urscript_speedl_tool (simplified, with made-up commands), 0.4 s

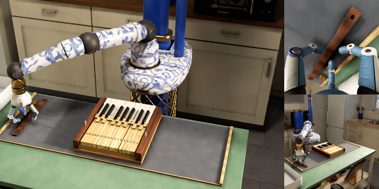R -522 1169 1569, 0 100 1, -96 0 28, 41, tips 0 -29 133, 25 14 132, -25 14 133. Base. Camera 1197, 0 55 83, 100 -1 0

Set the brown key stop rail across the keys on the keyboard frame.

speedl(in_tool([0.000, 0.002, 0.039, 0.00, 0.00, 0.02]), a=5)
rq_move(181)
set_thumb([0.000, 0.000, 0.000])
set_index([0.000, 0.000, 0.000])
set_middle([0.000, 0.000, 0.000])
set_base([0.000, 0.000, 0.000])
